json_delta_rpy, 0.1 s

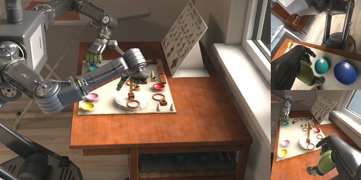R 492 -201 221, -41 24 -88, 50 87 0, 47, tips 15 4 124, 15 89 126, 6 43 74, -10 40 66, -22 39 60. L 292 278 49, 0 1 -100, 50 86 0, 48, tips 15 -4 124, 15 -89 125, 7 -44 74, -10 -41 66, -21 -40 60. Base. Camera 608 -1557 982, -5 86 -50, 100 7 2

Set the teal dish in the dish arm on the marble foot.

{"left": {"position": {"x": 0.2, "y": 0.1, "z": -2.8}, "grip": 0.49}}
